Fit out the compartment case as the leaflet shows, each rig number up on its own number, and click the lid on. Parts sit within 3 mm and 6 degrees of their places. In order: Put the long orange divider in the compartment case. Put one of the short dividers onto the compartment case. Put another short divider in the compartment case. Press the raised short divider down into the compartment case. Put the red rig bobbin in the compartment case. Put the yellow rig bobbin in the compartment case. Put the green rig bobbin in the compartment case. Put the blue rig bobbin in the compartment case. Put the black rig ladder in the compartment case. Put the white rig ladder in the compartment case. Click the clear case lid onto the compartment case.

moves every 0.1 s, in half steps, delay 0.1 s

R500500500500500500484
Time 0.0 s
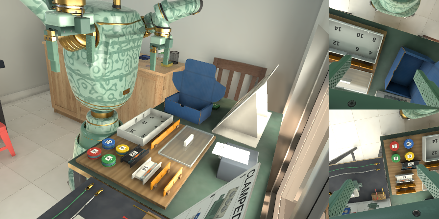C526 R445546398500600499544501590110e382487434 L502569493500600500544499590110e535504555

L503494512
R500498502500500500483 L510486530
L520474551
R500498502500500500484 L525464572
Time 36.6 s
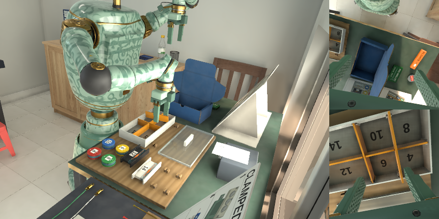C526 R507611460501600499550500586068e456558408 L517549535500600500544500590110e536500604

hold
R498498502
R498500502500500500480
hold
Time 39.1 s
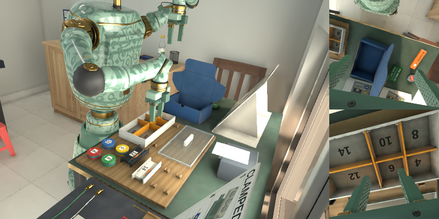C526 R499611455501600499551500586051e448557404 L517549535500600500544500590110e536500604

R432492431
R430500431
R430500431
R430500431
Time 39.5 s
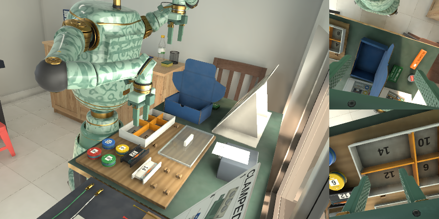C526 R484610440501600500550500586051e425553399 L517549535500600500544500590110e536500604

R430500429502500502504
R430500429
R432500431500500500500
R432500431
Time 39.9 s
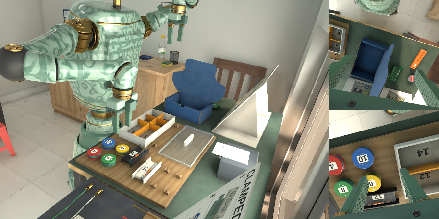C526 R469610424501600500550499586055e401546400 L517549535500600500544500590110e536500604

R434500433
R441500442
R452500452498500500503
R466500464
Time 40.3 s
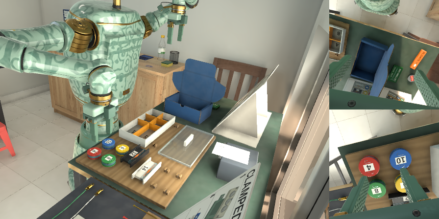C526 R456610411501600500550500587058e385539406 L517549535500600500544500590110e536500604

R479498477
R489498491
hold
hold
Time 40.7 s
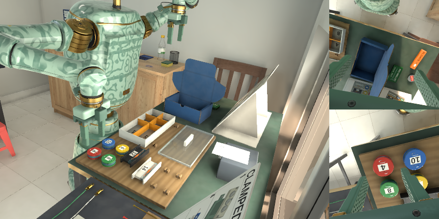C526 R453610408501600500550500586058e382537407 L517549535500600500544500590110e536500604

R500500500
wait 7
R502516500
R502532500
R500542500502498502500
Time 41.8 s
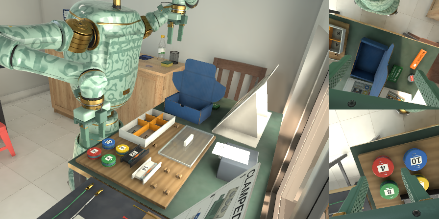C526 R453614408501600500550500586058e384538407 L517549535500600500544500590110e536500604

R498544500
R500536500
R500524500
hold
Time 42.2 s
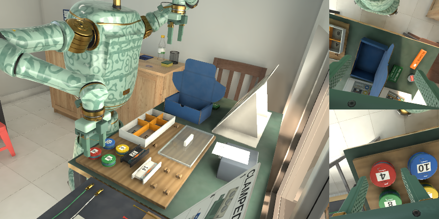C526 R453622408499600500550500587058e386540405 L517549535500600500544500590110e536500604

R498502500498500498460
R498500500498500498460
R498498500500500500460
R500498500500500500490
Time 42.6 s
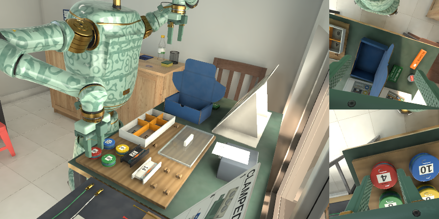C526 R453622408500600500549500587045e386540405 L517549535500600500544500590110e536500604

R500500500500500500490
R500500500500500500490
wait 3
R498476502
R501454504
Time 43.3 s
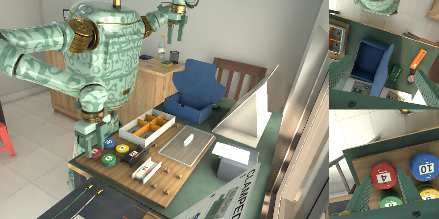C526 R453622407500600500549500587045e385539406 L517549535500600500544500590110e536500604

R519444523
R543448546
R559468564
R568488573
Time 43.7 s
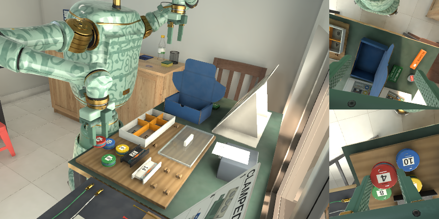C526 R459611414501600499550500587045e391542403 L517549535500600500544500590110e536500604

R571496577
R571498579e605540481
R571500579
R571498577
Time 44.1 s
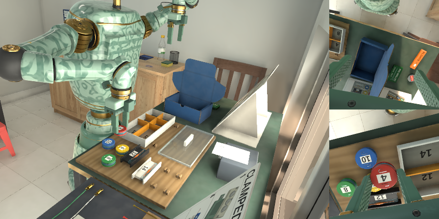C526 R475610431500600500550500587045e414551398 L517549535500600501544499590110e536500604

R571498577
R569500577
R569500577
R569498579
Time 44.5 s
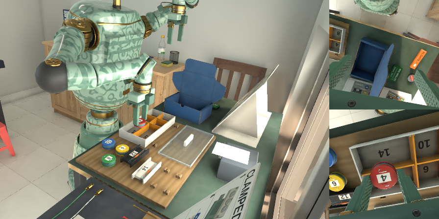C526 R491610448500600500550500587045e440556402 L517549535500600501544499590110e536500604

R569498577
R567498575
R562498568
R551500557500502498500e565506544
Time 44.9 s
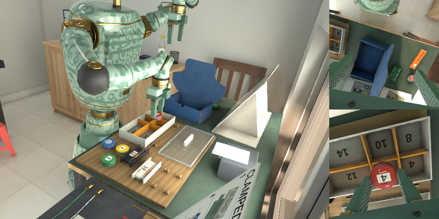C526 R507610465500600500550500587045e462557412 L517549535500600501544499590110e536500604

R537500541e542508533
R523500525
R511498511
hold
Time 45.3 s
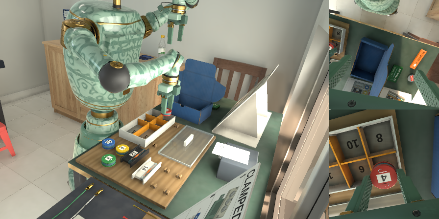C526 R514610473500600500550500586045e469558417 L517549535500600500544500590110e536499604

hold
hold
hold
R498516500
R498532500
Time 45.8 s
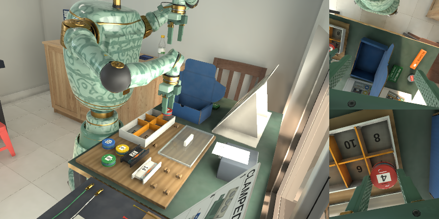C526 R514610473501600500550500586045e469559417 L517549535500600500544500590110e536499604

R498534500
R498526500500500500510
R498514502
R500504502
